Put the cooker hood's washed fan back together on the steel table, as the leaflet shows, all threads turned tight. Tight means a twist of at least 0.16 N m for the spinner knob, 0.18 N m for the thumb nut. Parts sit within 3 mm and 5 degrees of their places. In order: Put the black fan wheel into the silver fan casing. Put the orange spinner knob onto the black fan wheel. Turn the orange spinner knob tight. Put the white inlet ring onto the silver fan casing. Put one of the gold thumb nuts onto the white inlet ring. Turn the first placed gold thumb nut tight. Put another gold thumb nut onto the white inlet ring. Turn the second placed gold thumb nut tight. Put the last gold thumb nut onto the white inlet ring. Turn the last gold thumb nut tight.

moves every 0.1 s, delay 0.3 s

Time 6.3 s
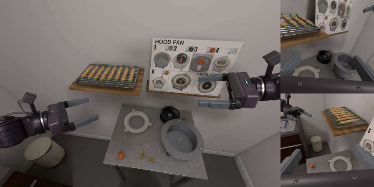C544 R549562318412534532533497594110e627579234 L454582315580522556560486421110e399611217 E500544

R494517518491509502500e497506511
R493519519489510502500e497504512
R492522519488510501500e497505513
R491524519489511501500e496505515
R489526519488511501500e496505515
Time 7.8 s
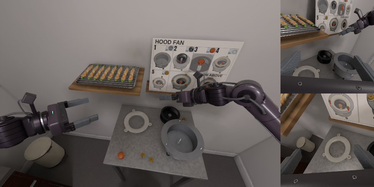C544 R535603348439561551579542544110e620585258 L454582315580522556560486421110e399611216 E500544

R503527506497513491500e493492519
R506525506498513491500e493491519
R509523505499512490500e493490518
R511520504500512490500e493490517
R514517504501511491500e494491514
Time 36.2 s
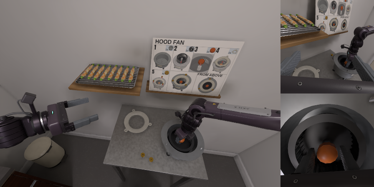C544 R562668321500600499582500557051e612560283 L454582315580522556560486421110e399611216 E500544

R501499499500445500500
R500499499500449501460
R500500499500468500460
R500499500500489500460
R501499499
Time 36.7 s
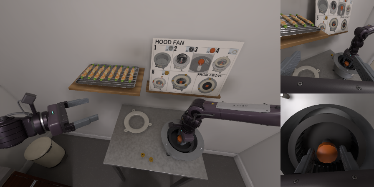C544 R562668321500600500491500600051e611555285 L454583315580522556560486421110e399611216 E500544

hold
R500500499501500500460
hold
hold
R500500499501524500500
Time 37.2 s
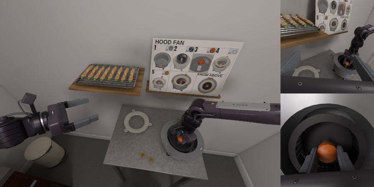C544 R562668321500600500463500593038e610554286 L454583315580522556560486421110e399611216 E500544

R500500499500547500500
R500500499500555500500
R500500499501555500500e502508497
R500500499500555500500
R500500499500555500500
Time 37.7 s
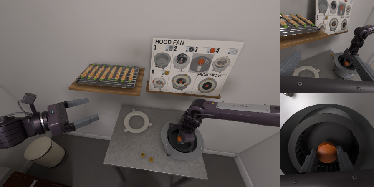C544 R562668321500600500507500600038e611556285 L454583315580522556560486421110e399611216 E500544

R500500499500555500500
R500500499500556500500e500506499
R500500499500556500500
R500500499500556500500
R500500499500556500500
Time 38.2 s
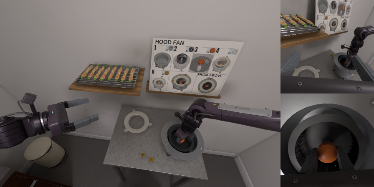C544 R562668321500600500590500543038e613561282 L454583315580522556560486421110e399611216 E500544

R500500499500555500500
R500500499500555500500
R500500499500555500500e499505500
R500500499500555500500
R500500499500556500500
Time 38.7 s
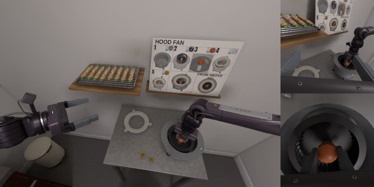C544 R562668321500600500587500451038e614565280 L454582315580522556560486421110e399611216 E500544

R500500499500556500500
R500500499500555501500
R500500499500555501500e499504499
R500500499500556500500
R500500499500556501500
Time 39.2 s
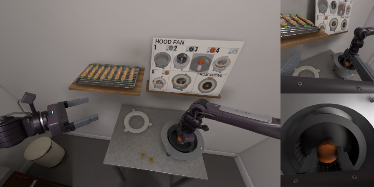C544 R563667321500600500489501401038e615568278 L454582315580522556560486421110e399611216 E500544

R500500499500555501500
R500500499500555500500
R500500499500555501500e499505499
R500500499500555501500
R500500499500552501500
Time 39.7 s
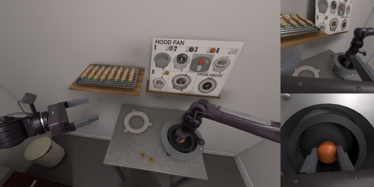C544 R563668321500600500408500460038e615572277 L454583315580522556560486421110e399611216 E500544

R500500499500532500500
R500500499500511500500
hold
hold
R500500499500500501513
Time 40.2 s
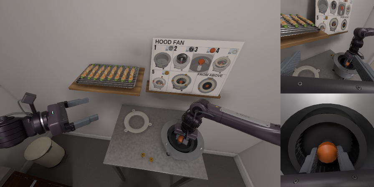C544 R563668321500600500408500539038e615575276 L454582315580522556560486421110e399611216 E500544

hold
hold
hold
R500499499500496500500
R500499499500476500500
R500499500501455500500e499494504
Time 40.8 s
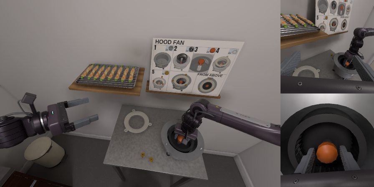C544 R563668321500600500408500540051e615575276 L454582315580522556560486421110e399611216 E500544

R500499499501447500500
R500499499500445500500
R500500499500444500500
R500499499500445500500e499492505
R500499499500445500500
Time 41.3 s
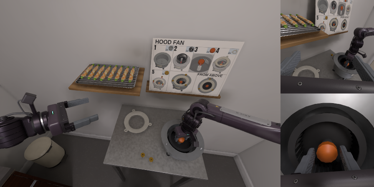C544 R562668321500600500403500475051e615573276 L454582315580522556560486421110e399611216 E500544

R500499499500445500500
R500500499500444500500
R500500499501444500500e498493505
R500499499501445500500
R500499498500445500500
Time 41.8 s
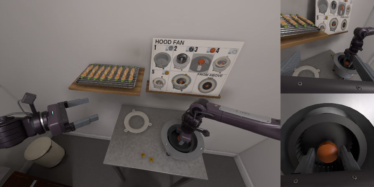C544 R563668321500600500475500403051e614570278 L454582315580522556560486421110e399611216 E500544

R500499499500445500500
R500499499500445500500e498491505
R500499499500445500500
R500499500501445500500
R501500499500445500500
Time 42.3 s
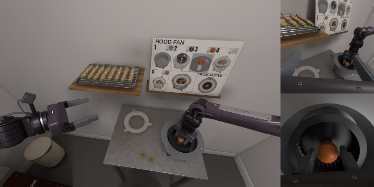C544 R562668321500600500564500423051e614566280 L454582315580522556560486421110e399611216 E500544

R501500499500445500500
R500499499500444501500e497491505
R500499498500444500500
R500499499501445500500
R500500499500445500500
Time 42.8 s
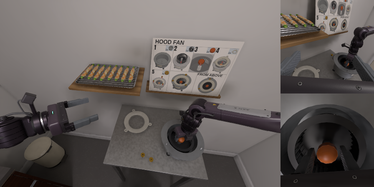C544 R563668321500600500598500518051e613563282 L454582315580522556560486421110e399611216 E500544

R500499499500445500500e495492506
R500499499500445500500
R500499498500445500500
R500500499500448501460e496490505
R501500499500468500460
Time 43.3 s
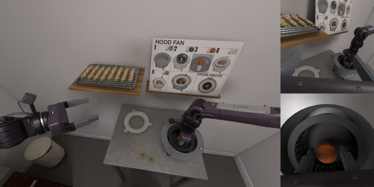C544 R562668321500600500522500597051e612558284 L454583315580522556560486421110e399611216 E500544

R501499499500489500460
R500499499
R500499499500500500460
R500499499500501500490
R500499499500501500490
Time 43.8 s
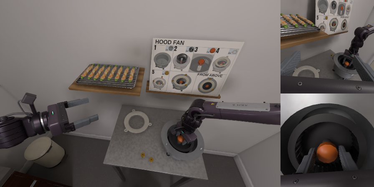C544 R563668321500600500463500593040e610554286 L454583315580522556560486421110e399611216 E500544

R500499499500500500490
hold
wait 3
R500499499500523500500
R500500499500547500500
R500500499500555500500
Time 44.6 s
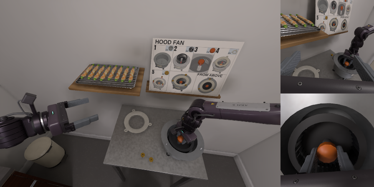C544 R562668321500600500463500593038e610554286 L454583315580522556560486421110e399611216 E500544

R500500499500555500500
R500500499500556500500
R500500499500556500500e500507499
R500499499500555500500
R500499499500555500500
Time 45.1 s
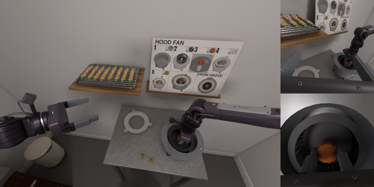C544 R562668321500600500548500588038e612559283 L454583315580522556560486421110e399611216 E500544

R500499499500555500500
R500499499500556500500
R500499499500556500500e500505499
R500499499500555500500
R500499499500555500500
